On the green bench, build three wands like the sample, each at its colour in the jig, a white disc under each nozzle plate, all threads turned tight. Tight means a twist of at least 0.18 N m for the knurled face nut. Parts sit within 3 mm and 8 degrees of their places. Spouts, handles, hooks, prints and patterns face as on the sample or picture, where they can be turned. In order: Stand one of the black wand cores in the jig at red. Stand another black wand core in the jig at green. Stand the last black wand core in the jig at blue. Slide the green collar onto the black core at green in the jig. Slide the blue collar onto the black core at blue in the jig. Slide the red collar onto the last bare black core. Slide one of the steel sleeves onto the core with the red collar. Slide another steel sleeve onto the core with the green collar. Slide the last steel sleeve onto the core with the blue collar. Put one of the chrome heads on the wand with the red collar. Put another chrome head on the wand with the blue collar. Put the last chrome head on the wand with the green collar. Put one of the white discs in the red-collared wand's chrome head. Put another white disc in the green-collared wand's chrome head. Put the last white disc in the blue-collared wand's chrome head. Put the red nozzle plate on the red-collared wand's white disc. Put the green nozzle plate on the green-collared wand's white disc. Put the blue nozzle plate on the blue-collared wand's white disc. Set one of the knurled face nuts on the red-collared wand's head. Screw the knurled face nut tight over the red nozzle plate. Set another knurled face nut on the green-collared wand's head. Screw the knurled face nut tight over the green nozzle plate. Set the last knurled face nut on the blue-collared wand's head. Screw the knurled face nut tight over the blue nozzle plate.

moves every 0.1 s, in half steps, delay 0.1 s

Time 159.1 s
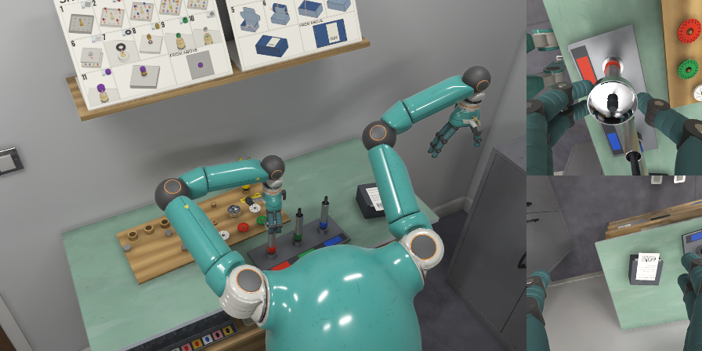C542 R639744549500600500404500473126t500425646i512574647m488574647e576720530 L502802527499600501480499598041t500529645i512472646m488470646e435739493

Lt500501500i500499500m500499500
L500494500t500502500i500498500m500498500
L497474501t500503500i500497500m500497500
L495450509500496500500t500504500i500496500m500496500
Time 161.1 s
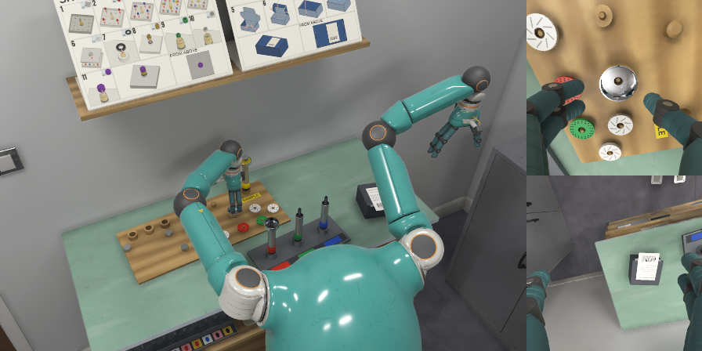C542 R639744549500600500404500473126t500425646i512574647m488574647e576720530 L469824573500600499480501598059t500539645i512463646m488463646e445759503

L500500500
hold
L500504500
L500516500501500498500
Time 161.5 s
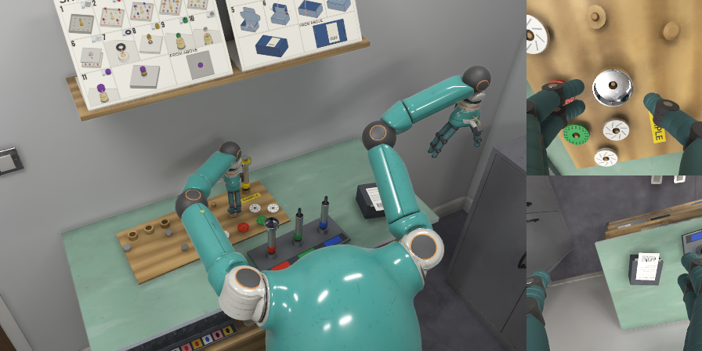C542 R639744549500600500404500473126t500425646i512574647m488574647e576720530 L468826574500600500480500598059t500539645i512463646m488463646e445760504

L500532500
L500538500
L500536500
L500522500
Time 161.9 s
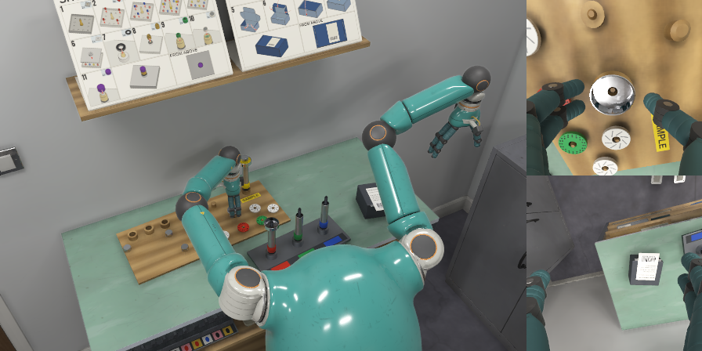C542 R639744549500600500404500473126t500425646i512574647m488574647e576720530 L468832574500600500480500598059t500539645i512463646m488463646e445763504

hold
hold
hold
Lt500496500i500504500m500504500
Lt500495500i500505500m500505500
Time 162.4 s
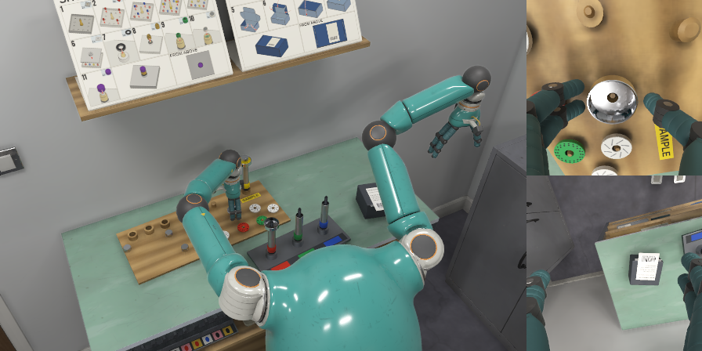C542 R639744549500600500404500473126t500425646i512574647m488574647e576720530 L468835574500600500480500598059t500539645i512463646m488463646e445765504

Lt500495500m500505500
Lt500495500i500505500m500505500
Lt500495500i500505500m500505500
Lt500495500m500505500
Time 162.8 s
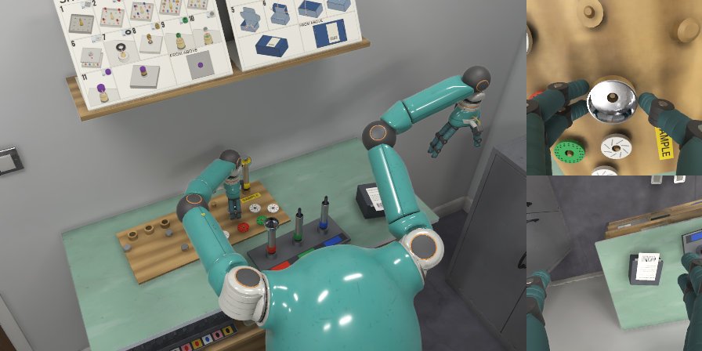C542 R639744549500600500404500473126t500425646i512574647m488574647e576720530 L468835574500600500480500598047t500532646i512468646m488468647e445765504

Lt500499500i500505500m500500501
Lt500498500i500501500m500501500
Lt500493499i500503500m500505499
Lt500489497i500506499m500508498
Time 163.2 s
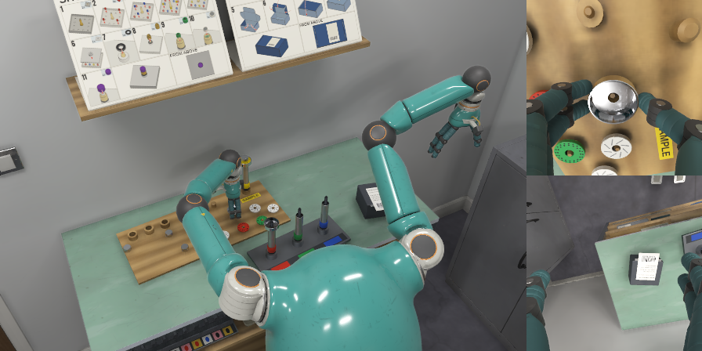C542 R639744549500600500404500473126t500425646i512574647m488574647e576720530 L468835574500600500480500598045t500531646i512471647m488469647e445764504

L500498500t500488497i500508498m500509498
L500486500t500488497i500510498m500510498
L507468498
L528454493
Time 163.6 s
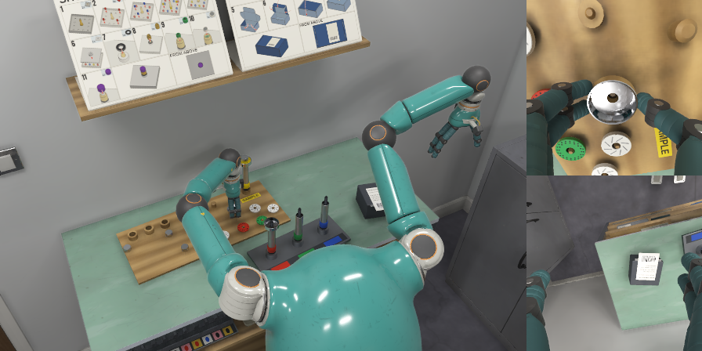C542 R639744549500600500404500473126t500425646i512574647m488574647e576720530 L468833574500600500480500598042t500529645i512471646m488470647e445764504

L553446487i500509498
L570442483
L580442480
L584446479
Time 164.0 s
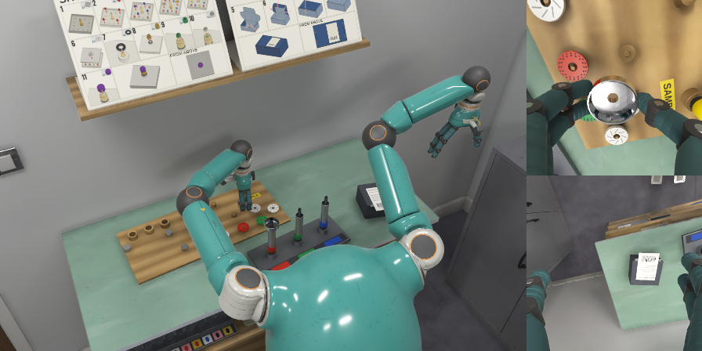C542 R639744549500600500404500473126t500425646i512574647m488574647e576720530 L478822572500600501480500598042t500529645i512471646m488470647e446757504

L584448479
L586448480
L587450478
L587452478
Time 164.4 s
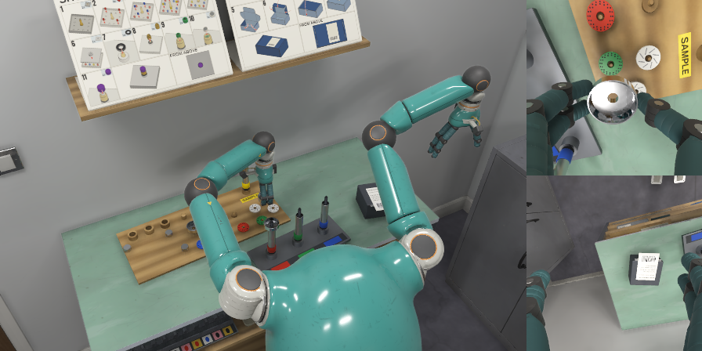C542 R639744549500600500404500473126t500425646i512574647m488574647e576720530 L496811567500600501480500598042t500529645i512471646m488470647e452751506

L587452478
L586454480
L588456479
L588458479
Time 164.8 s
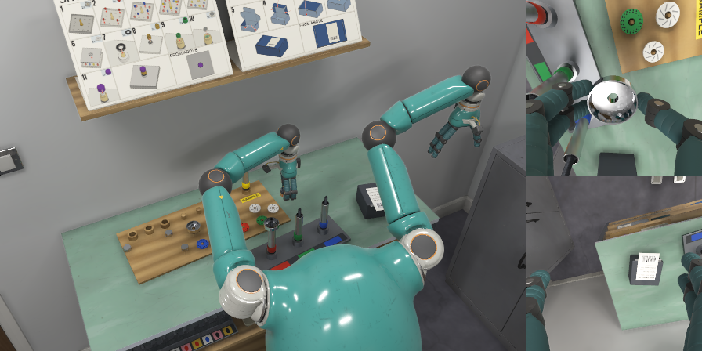C542 R639744549500600500404500473126t500425646i512574647m488574647e576720530 L517799562500600500480500598042t500529645i512471646m488470647e462745509

L591460477
L594464476
L591472477
L574492482
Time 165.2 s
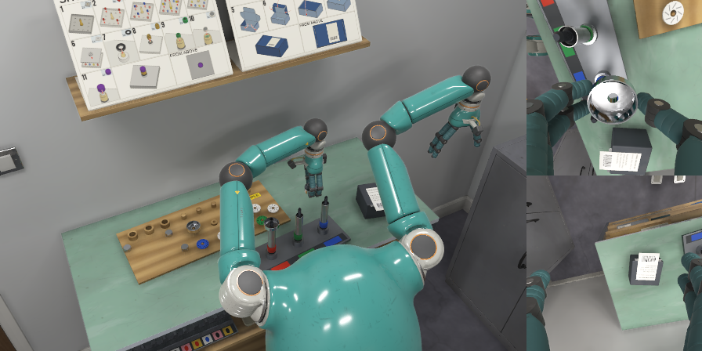C542 R639744549500600500404500473126t500425646i512574647m488574647e576720530 L538791556500600500480500598042t500529645i512471646m488470647e477740510

L553508487
L528510493
hold
hold
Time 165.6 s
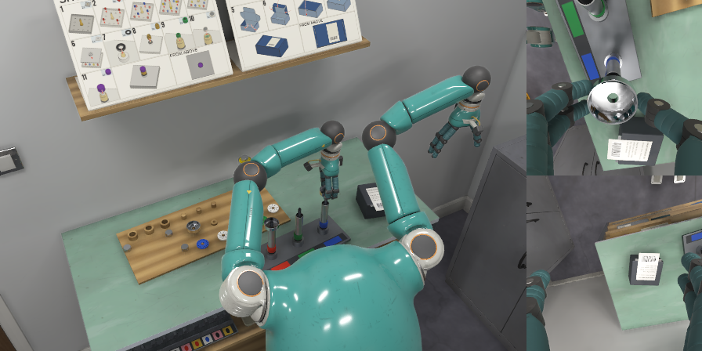C542 R639744549500600500404500473126t500425646i512574647m488574647e576720530 L547792554500600500480500598042t500529645i512471646m488470647e487740510

hold
L498504499499500497500
L498508499498500495500
L498510499497500497500
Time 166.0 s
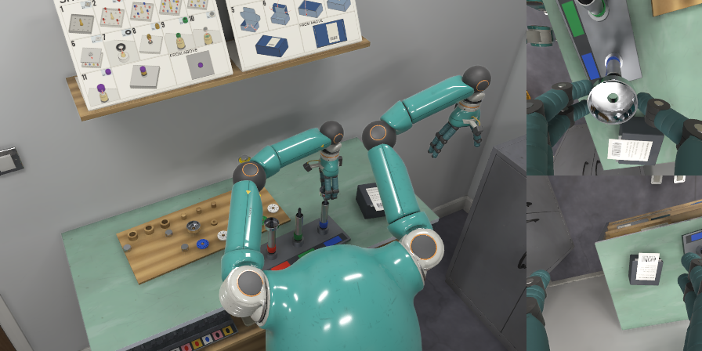C542 R639744549500600500404500473126t500425646i512574647m488574647e576720530 L547792554501600500480500598042t500529645i512471646m488470647e486740511

L500510500
L500512500
L500512500
L500510500
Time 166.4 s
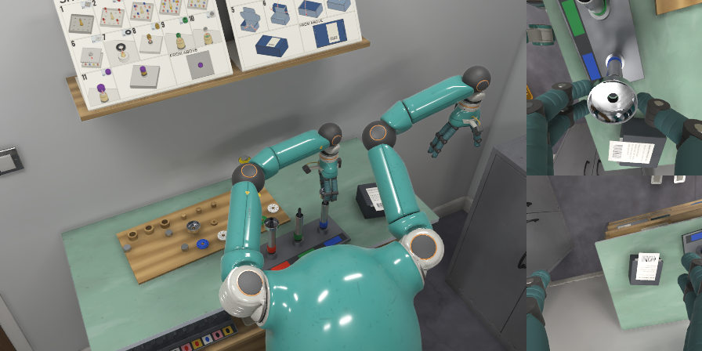C542 R639744549500600500404500473126t500425646i512574647m488574647e576720530 L547794554502600498480502598042t500529645i512471646m488470647e485742511

L500510500
L500510500
L500510500
L500510500
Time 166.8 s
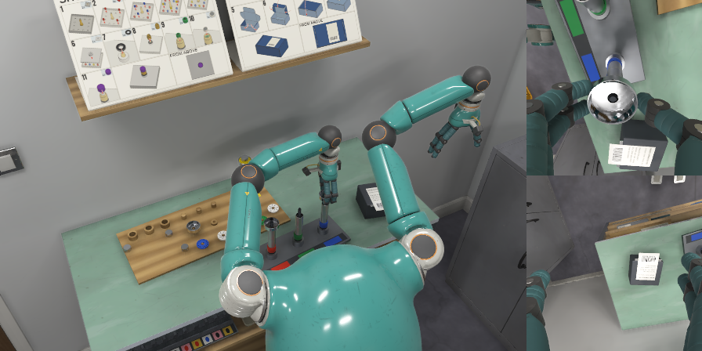C542 R639744549500600500404500473126t500425646i512574647m488574647e576720530 L547797554502600498480502598042t500529645i512471646m488470647e485743511

L500512500
L500512500
L500510500
L500510500
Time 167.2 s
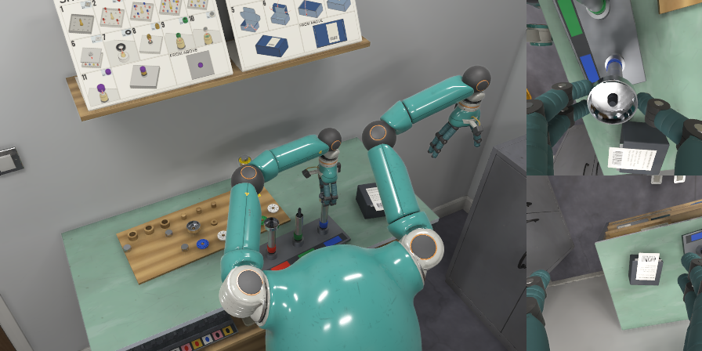C542 R639744549500600500404500473126t500425646i512574647m488574647e576720530 L547799554502600499480502598042t500529645i512471646m488470647e485744512

L500510500
L500510500
L500508500
L500506500
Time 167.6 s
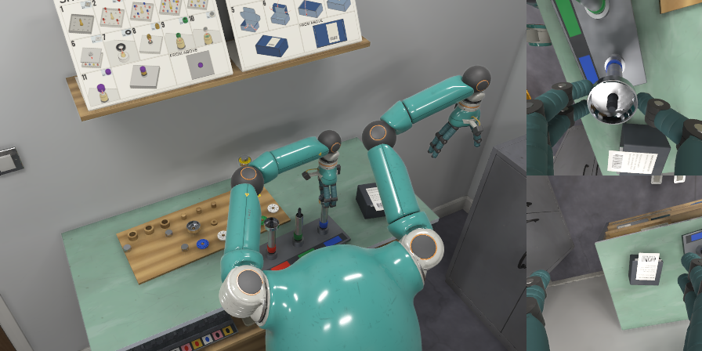C542 R639744549500600500404500473126t500425646i512574647m488574647e576720530 L547801554502600499480502598042t500529645i512471646m488470647e485745512

hold
hold
L500502500500502500500t500494499i500505499m500505499
L500502500500504500500t500499500i500500501m500500501
Lt500502500i500498500m500498500
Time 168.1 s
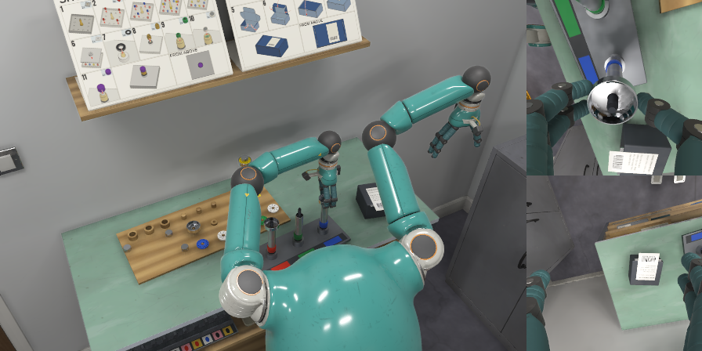C542 R639744549500600500404500473126t500425646i512574647m488574647e576720530 L547802554502600499481502598042t500530646i512471646m488470647e485745512

L497496501t500503500i500497500m500497500
L496474501500498500500t500504500i500496500m500496500
L487448502500496500500t500507500i500493500m500493500
L458440500500498500500m500495500
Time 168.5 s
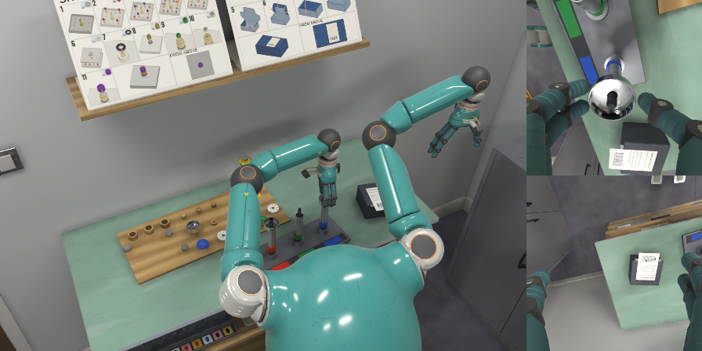C542 R639744549500600500404500473126t500425646i512574647m488574647e576720530 L546798554502600499481502598050t500533646i512467647m488466647e484744512

L428448500500504500500
L406470500500508500500t500502500
L397492501500508500500
L394508500499510502500
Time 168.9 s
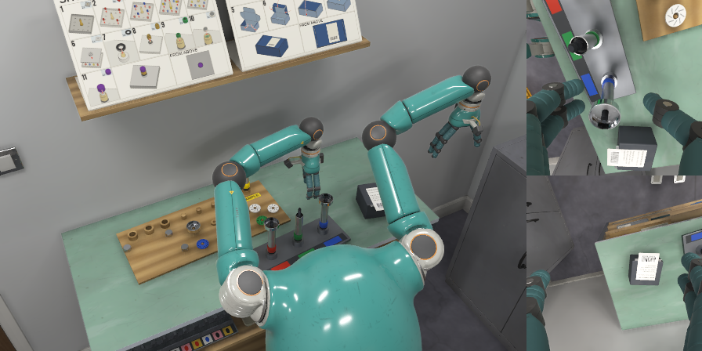C542 R639744549500600500404500473126t500425646i512574647m488574647e576720530 L530789554502600499484501599059t500538646i512462647m488462647e472739509

L396516501499510502500
L397524501499510502500
L400528500500510500500e427510472
L398530499500510500500
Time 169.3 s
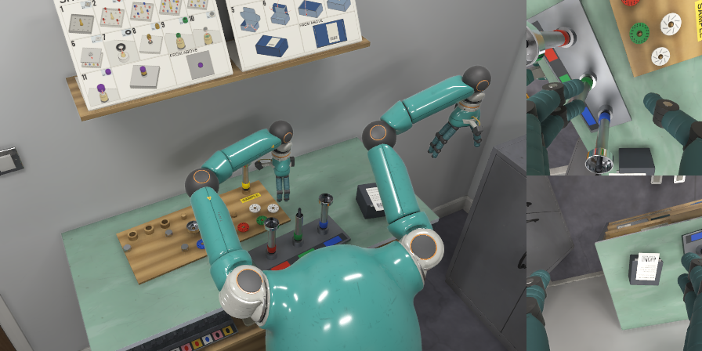C542 R639744549500600500404500473126t500425646i512574647m488574647e576720530 L510792554502600499490501600059t500539646i512462647m488462647e454741505

L400532500500510500500
L400538500499510502500
L400538500499508502500
L402538501500508500500
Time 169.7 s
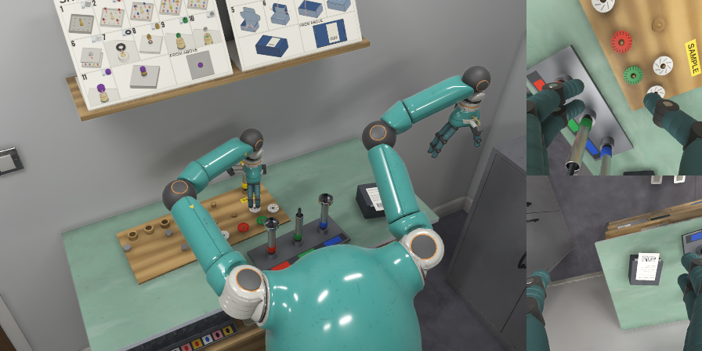C542 R639744549500600500404500473126t500425646i512574647m488574647e576720530 L485800554501600499499501600059t500539646i512462647m488462647e439745498

L404540500502510501500
L404542500501510503500
L404544500499510502500
L404544502502508501500
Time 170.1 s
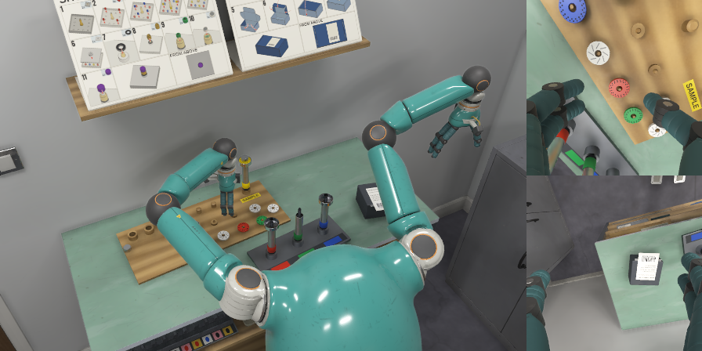C542 R639744549500600500404500473126t500425646i512574647m488574647e576720530 L467808554501600500505500600059t500539646i512462647m488462647e428750490

L406546502502508501500
L406550500502510501500
L411550500500508500500
L425546501500506500500
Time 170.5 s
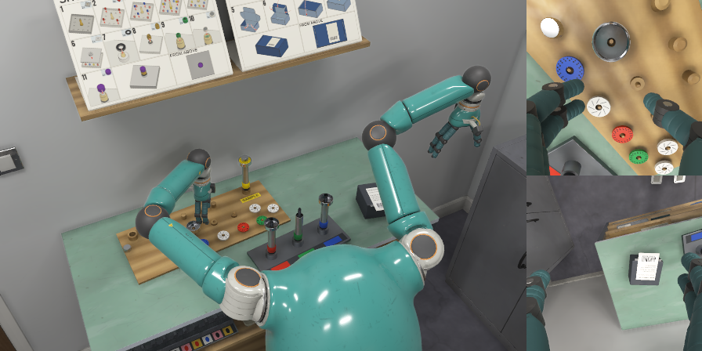C542 R639744549500600500404500473126t500425646i512574647m488574647e576720530 L443820555501600500513500599059t500539646i512462647m488462647e421755484

L442540501
L470524500
hold
hold
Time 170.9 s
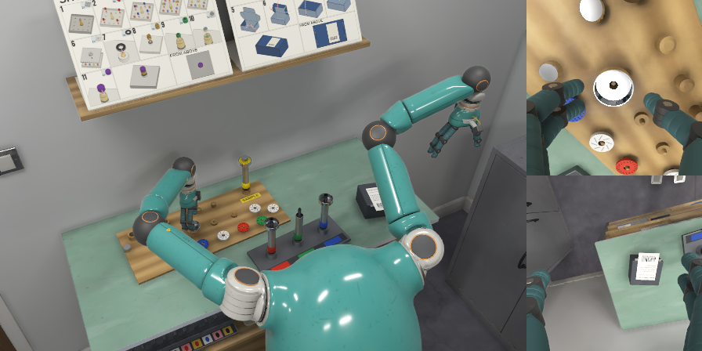C542 R639744549500600500404500473126t500425646i512574647m488574647e576720530 L433827555501600500515500599059t500539646i512462647m488462647e419759482

hold
L500516500
L499534502
L500542500
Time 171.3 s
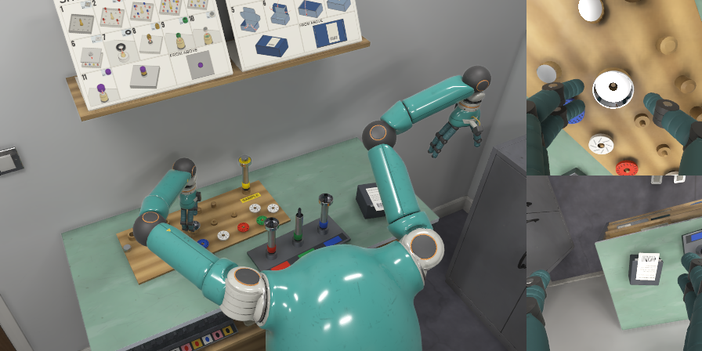C542 R639744549500600500404500473126t500425646i512574647m488574647e576720530 L433827555501600500515500599059t500539646i512462647m488462647e419760482

L500534500
L500520500
hold
hold
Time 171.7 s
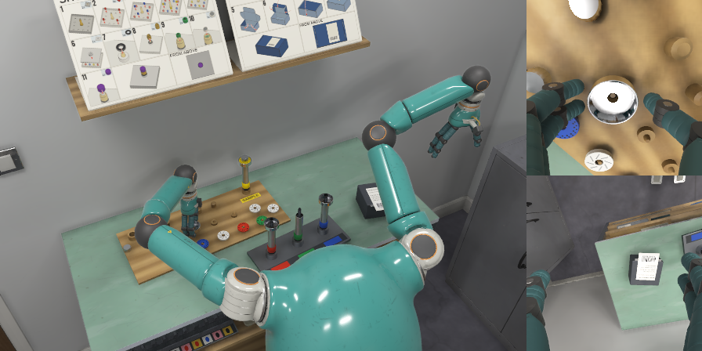C542 R639744549500600500404500473126t500425646i512574647m488574647e576720530 L433835555501600500515500599059t500539646i512462647m488462647e420763482

hold
Lt500495500i500505500m500505500
hold
Lt500495500i500505500m500505500
Lt500495500i500505500m500506500
Lt500495500i500505500m500506500
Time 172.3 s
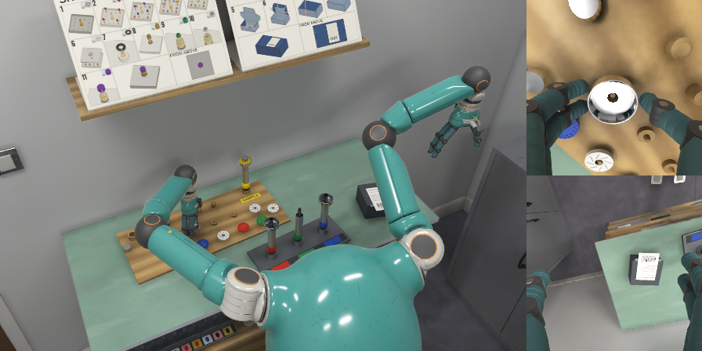C542 R639744549500600500404500473126t500425646i512574647m488574647e576720530 L433835555501600500515500599051t500534646i512467647m488466647e420763482

Lt500495500i500505500m500506500
Lt500499500i500505500m500501500
Lt500498499i500501499m500502499
Lt500494498i500503499m500505498
Lt500489497i500506498m500508498
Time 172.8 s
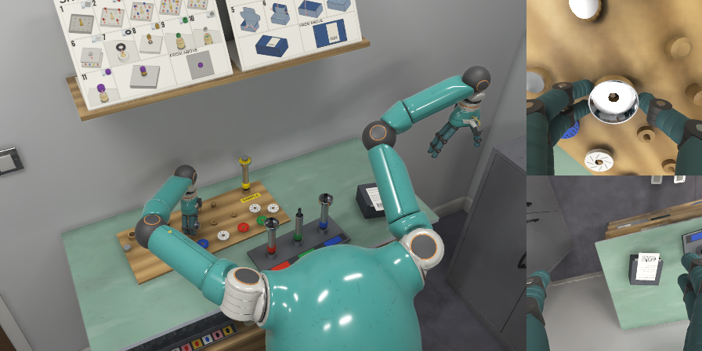C542 R639744549500600500404500473126t500425646i512574647m488574647e576720530 L433835555501600500515500599044t500531646i512471647m488470647e420763482

Lt500487497i500508498m500510498
Li500508498
L500490500t500489498
L502474501e499480497
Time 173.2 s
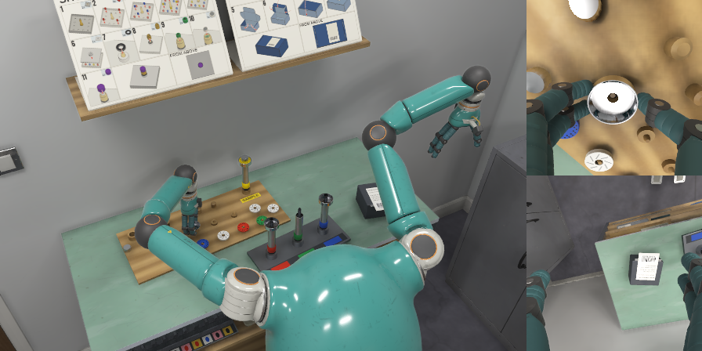C542 R639744549500600500404500473126t500425646i512574647m488574647e576720530 L433835555501600500515500599041t500529645i512471646m488471647e420763482

L518454498
L545438493
L567430490
L583434487
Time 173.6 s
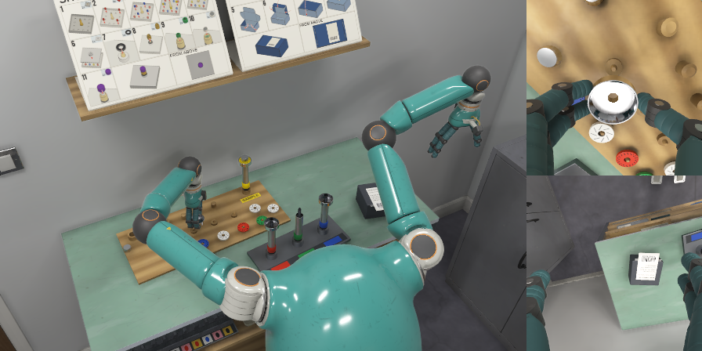C542 R639744549500600500404500473126t500425646i512574647m488574647e576720530 L438826554501600500515500599041t500530645i512471646m488471647e420758482

L592440486
L595444485
L599448485
L599450485
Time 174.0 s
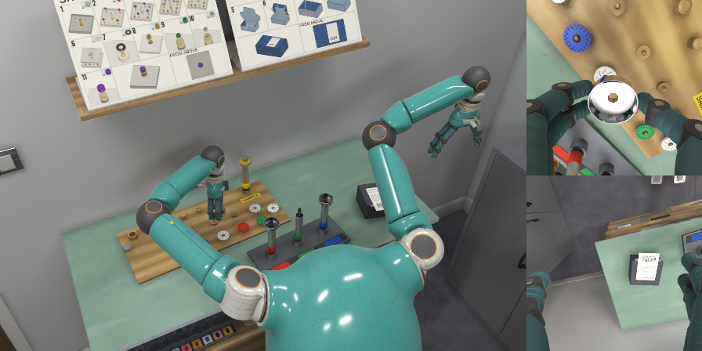C542 R639744549500600500404500473126t500425646i512574647m488574647e576720530 L459811551500600500515500599041t500530645i512471646m488471647e422751485

L601452485
L601454485e542470532
L602458483e547468534
L602460483
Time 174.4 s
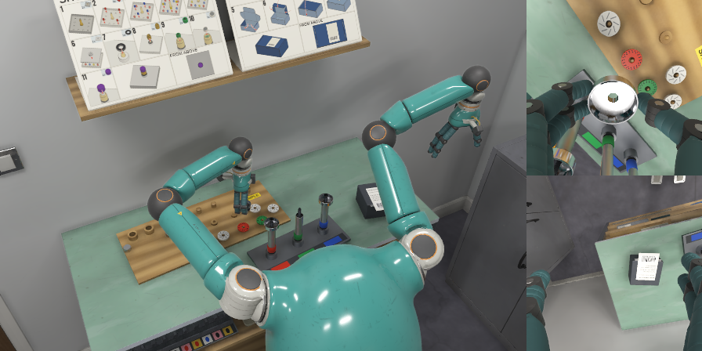C542 R639744549500600500404500473126t500425646i512574647m488574647e576720530 L481800547500600500515500599041t500530645i512471646m488471647e430746491

L605462485
L605462485
L605468485
L608474484
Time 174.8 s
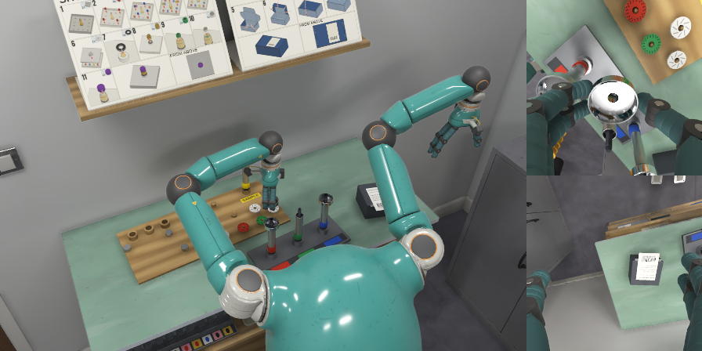C542 R639744549500600500404500473126t500425646i512574647m488574647e576720530 L504792543500600500515500599041t500530645i512471646m488471647e442740498

L597488484
L577506487
L550514492
L520508499
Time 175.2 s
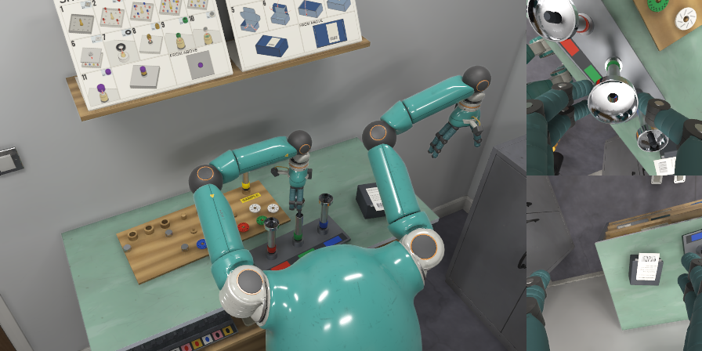C542 R639744549500600500404500473126t500425646i512574647m488574647e576720530 L524791540500600500515500599041t500530645i512471646m488471647e457738505

L502502501
hold
hold
L500502500
L501506498501500503500
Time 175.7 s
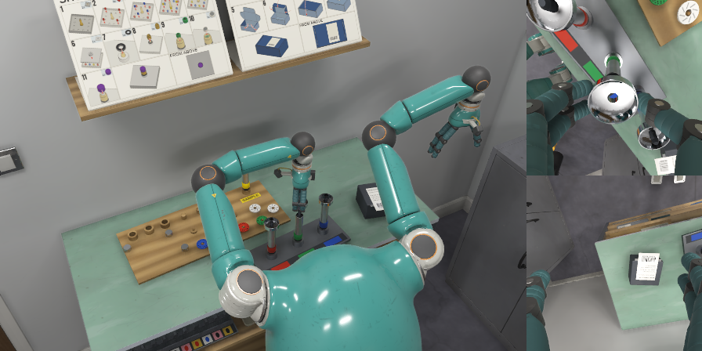C542 R639744549500600500404500473126t500425646i512574647m488574647e576720530 L525792540500600500515500599041t500530645i512471646m488471647e458738506

L499510497
L500510500501500503500
L500510500
L500510500
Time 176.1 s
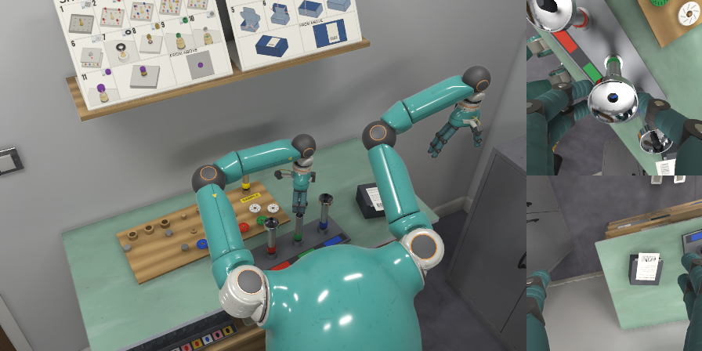C542 R639744549500600500404500473126t500425646i512574647m488574647e576720530 L525793540499600501515499599041t500530645i512471646m488471647e459739506

L500512500
L500510500
L500510500
L500510500
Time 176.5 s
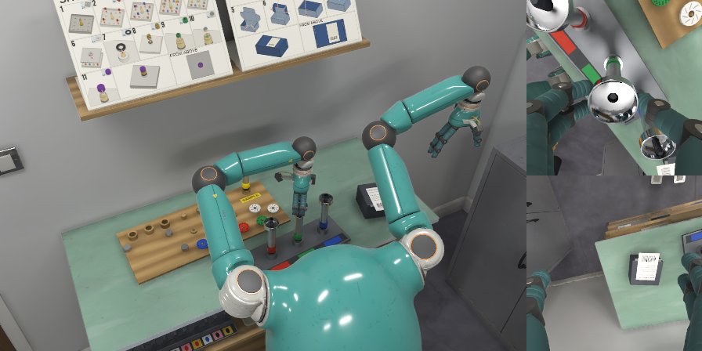C542 R639744549500600500404500473126t500425646i512574647m488574647e576720530 L525796540499600501515499599041t500530645i512471646m488471647e459740506

L500510500
L500510500
L500510500
L500510500
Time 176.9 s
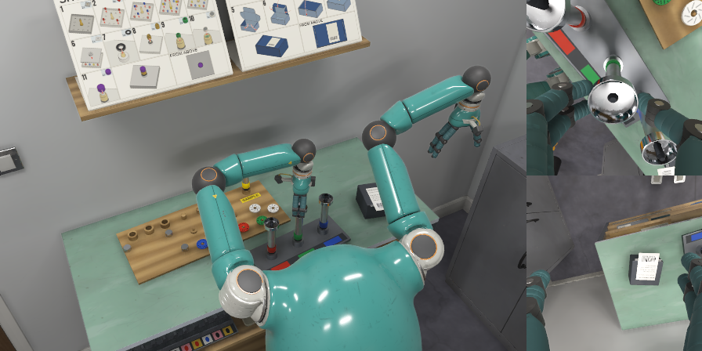C542 R639744549500600500404500473126t500425646i512574647m488574647e576720530 L525798540499600501514499599041t500530645i512471646m488471647e458741507

L500510500
L500510500
L500510500
L500510500
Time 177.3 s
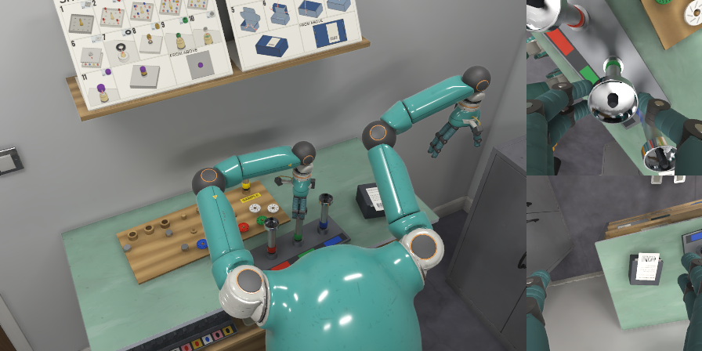C542 R639744549500600500404500473126t500425646i512574647m488574647e576720530 L525800540499600501514499599041t500530645i512471646m488471647e458742507

L500508500
hold
hold
L500502500500502500500t500491498i500506499m500507499
